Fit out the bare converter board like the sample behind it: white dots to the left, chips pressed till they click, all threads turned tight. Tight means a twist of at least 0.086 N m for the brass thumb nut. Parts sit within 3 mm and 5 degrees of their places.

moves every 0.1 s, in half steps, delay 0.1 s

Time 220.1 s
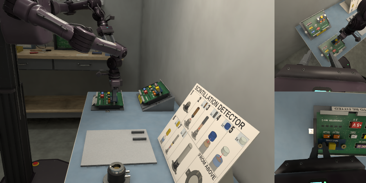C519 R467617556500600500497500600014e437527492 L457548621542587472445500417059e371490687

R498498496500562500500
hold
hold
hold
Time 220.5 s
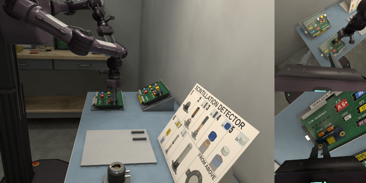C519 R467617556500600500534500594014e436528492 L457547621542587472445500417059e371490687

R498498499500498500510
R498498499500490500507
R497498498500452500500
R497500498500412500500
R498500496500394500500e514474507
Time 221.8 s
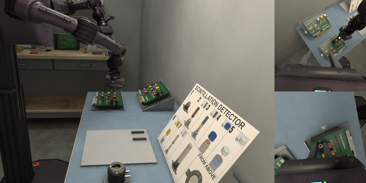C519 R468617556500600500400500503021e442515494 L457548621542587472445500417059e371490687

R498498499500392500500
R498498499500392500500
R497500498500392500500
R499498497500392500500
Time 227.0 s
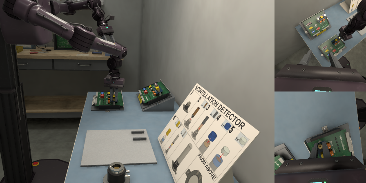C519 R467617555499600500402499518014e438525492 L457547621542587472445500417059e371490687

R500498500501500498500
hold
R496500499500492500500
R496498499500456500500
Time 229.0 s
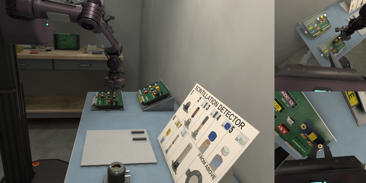C519 R468617556500600500596500474021e445500501 L457548621542587472445500417059e371490687

R498480499503480499539
R500468500506502499500
R499460502511508498500
R503454502518512495500
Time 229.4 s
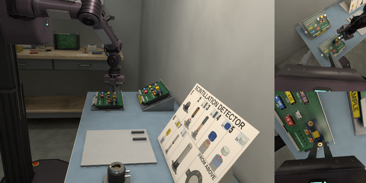C519 R468610556501600504598500480021e445496497 L457548621542587472445500417059e371490687

R505452503525516495500
R508448498529518493500
R508446491527518492500
R511444483525520491500
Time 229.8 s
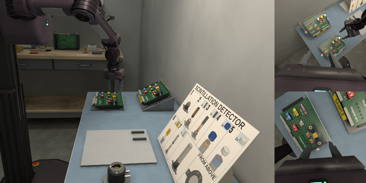C519 R470599556508597523594500467060e442492480 L457547621542587472444500417059e371490687

R512444474525520491500
R512444464523522491500
R511446454521524490500
R510456445518526491500e448490422
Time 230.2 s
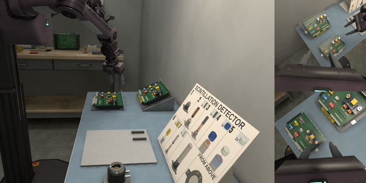C519 R473587549521591537587500452060e433490461 L457547621542587472445500417059e371491687

R512466438514528490500
R509480443509524494500
R503492456505518496500
R502498475501510498500
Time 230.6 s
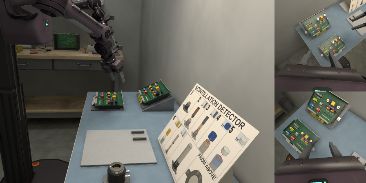C519 R475582537532586539577500437060e423490448 L457547621542587472444500417059e371490687

R500500493500504500500
hold
R497500501
hold
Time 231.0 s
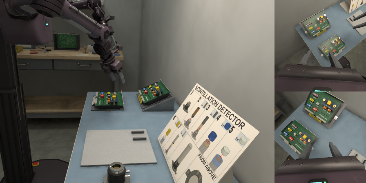C519 R475582536533586538576500435060e422490448 L457548621542587472445500417059e371490687

hold
hold
hold
hold
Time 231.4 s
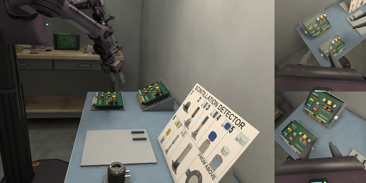C519 R475582536533586538576500435060e422490448 L457547621542587472445500417059e371490687

hold
hold
hold
hold
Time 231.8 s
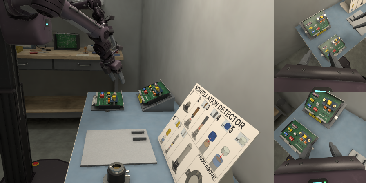C519 R475582536533586538576500435060e422490448 L457547621542587472445500417059e371490687

done
